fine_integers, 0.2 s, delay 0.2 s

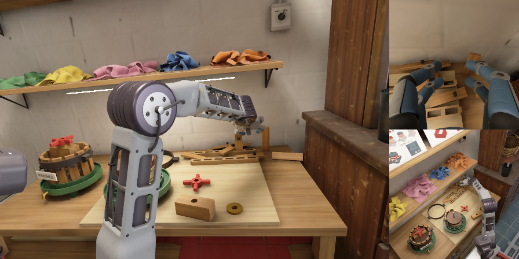R 881 -338 144, 84 -17 -52, -12 -98 13, 42, tips 18 -29 147, 18 29 147, -18 28 146, -18 -29 147. Base. Camera -54 -240 458, 94 14 -31, 11 -99 -11
88064,-33764,14438,25999,-620,14337,4238,1809,-2941,14685,1842,2897,14657,-1842,2845,14627,-1842,-2911,14699,0,0,0

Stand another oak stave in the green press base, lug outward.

91757,-40495,11256,25802,-3404,14929,4237,1808,-2938,14688,1842,2920,14734,-1842,2802,14630,-1842,-2890,14697,-1,0,0
